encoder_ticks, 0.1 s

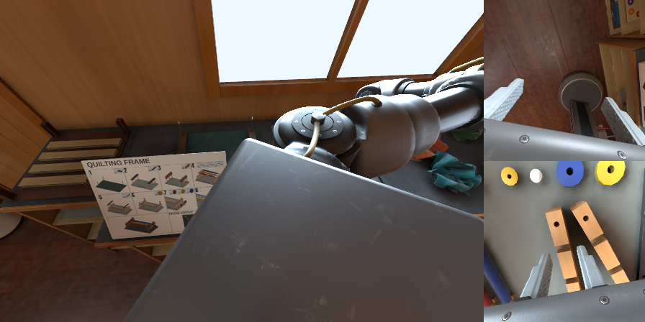R joints 83 139 -119 105 -56 -3 23, -57 -660 98, 0 0 -100, -50 87 0, 36. L joints 135 33 -131 94 -75 36 142, 538 332 418, 0 0 -100, 0 -100 0, 110. Torso joints 862. Base. Head -64 53. Camera 82 -67 700, 26 -55 -80, -90 -44 0
2989,3629,691,3238,1414,2016,2313,36,3588,2420,558,3116,1195,2456,3666,110,862,0,0,2048,1318,2647

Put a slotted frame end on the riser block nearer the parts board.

3021,3614,650,3226,1430,1995,2313,36,3588,2419,558,3116,1195,2456,3666,110,862,0,0,2048,1318,2647
